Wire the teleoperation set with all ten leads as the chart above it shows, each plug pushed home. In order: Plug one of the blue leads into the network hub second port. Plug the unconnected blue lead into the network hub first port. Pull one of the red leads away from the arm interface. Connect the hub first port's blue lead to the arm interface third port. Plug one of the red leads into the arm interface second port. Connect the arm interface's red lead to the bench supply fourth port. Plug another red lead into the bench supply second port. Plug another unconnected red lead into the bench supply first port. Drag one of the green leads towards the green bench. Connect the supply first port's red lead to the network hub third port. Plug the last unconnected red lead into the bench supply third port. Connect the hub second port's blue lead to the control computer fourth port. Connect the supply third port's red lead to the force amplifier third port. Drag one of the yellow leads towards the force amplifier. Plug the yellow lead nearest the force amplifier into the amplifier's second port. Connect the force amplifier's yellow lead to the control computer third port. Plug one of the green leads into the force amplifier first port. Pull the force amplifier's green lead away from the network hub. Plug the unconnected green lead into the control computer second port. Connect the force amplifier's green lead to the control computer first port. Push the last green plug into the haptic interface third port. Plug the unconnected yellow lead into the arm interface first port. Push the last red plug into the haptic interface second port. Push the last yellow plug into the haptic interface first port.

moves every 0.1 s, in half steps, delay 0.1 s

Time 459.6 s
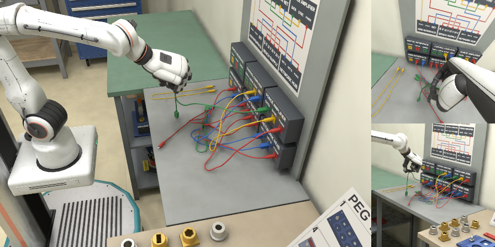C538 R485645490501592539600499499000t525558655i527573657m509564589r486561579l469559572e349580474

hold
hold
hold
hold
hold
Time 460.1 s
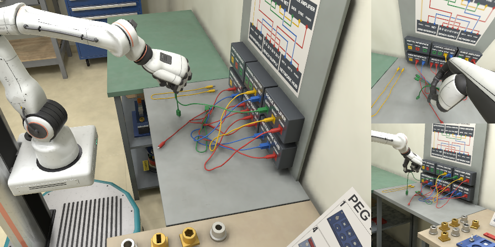C538 R485645490501592539600499499000t525558655i527573657m509564589r486561579l469559572e349580474

hold
hold
hold
R500516489
R499532478503500501500
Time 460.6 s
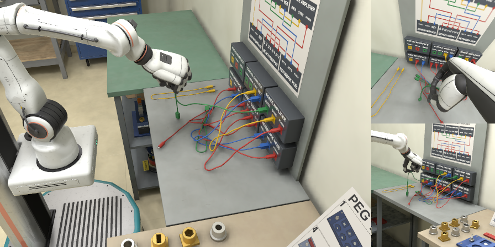C538 R485645490501592539600499499000t525558655i527573657m509564589r486561579l469559572e349580474

R501538471
R501536467500498500500
R502538458
R503542451500498500500
R503542451500496500500
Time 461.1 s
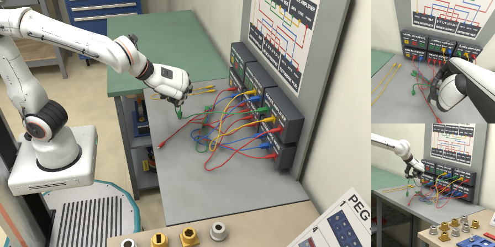C538 R485655482500592540600500500000t525558655i527573657m509564589r486561579l469559572e353579476

R503544451500496500500
R504544453500496500500
R503546455
R503548455498498501500
R503548457498498501500
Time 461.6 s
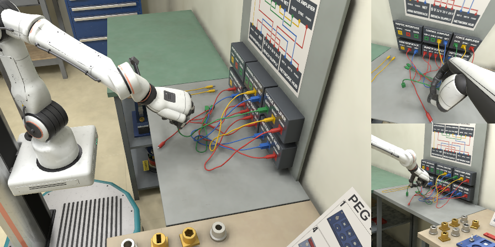C538 R486667469499591540600500504000t525558655i527573657m509564589r486561579l469559572e364578474

R504548459500498500500
R503546462500498500500
R503542466
R503540471
R502540475
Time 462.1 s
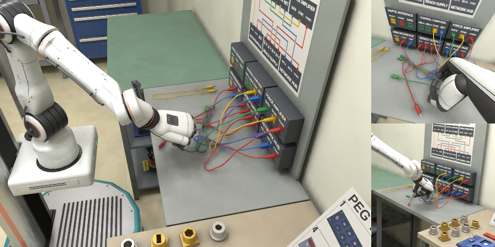C538 R488680458497591541600500506000t525558655i527573657m509564589r486561579l469559572e375578469

R503540477
R503540477
R503536477
R501522487
hold
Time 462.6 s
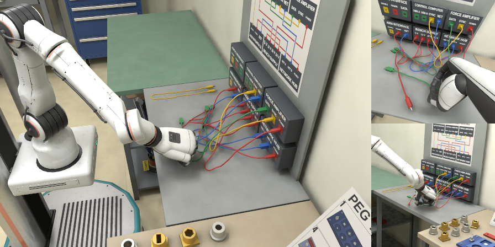C538 R489691451497591540600500506000t525558655i527573657m509564589r486561579l469559572e383579463

hold
hold
hold
R499504498t501509495i502492495m500499501r499500500l500500501
R499508498t500503497i500499497m500501504r500498505l501498503
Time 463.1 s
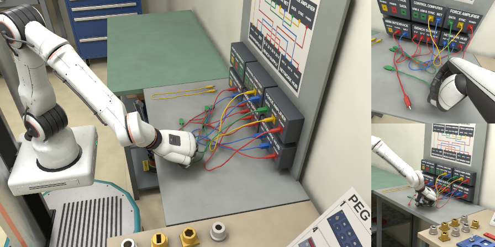C538 R489692451498592540600500506000t525558655i527573657m509564589r486561579l469559572e384579463

Rt500495499i499507499m500496510r500497511l501499506
Rt499491501i498511501m499499510r500498508l501498507
R498500501t500491501i499510501m499499510
Rt500494501m500500507r500500503
Rt500498500i500501500m500499505l500500502
